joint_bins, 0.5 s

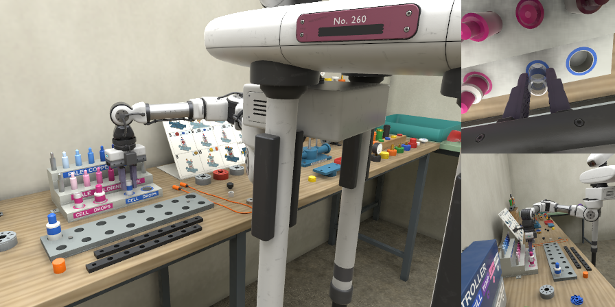R joints 42 100 -88 106 -80 90 -109, 715 95 907, 0 -1 -100, -12 -99 1, 21. Torso joints 587. Base. Camera -190 576 1292, 67 -69 -28, -72 -69 0

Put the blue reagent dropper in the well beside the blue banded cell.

128 128 129 128 129 128 128 80 128 128 128 128
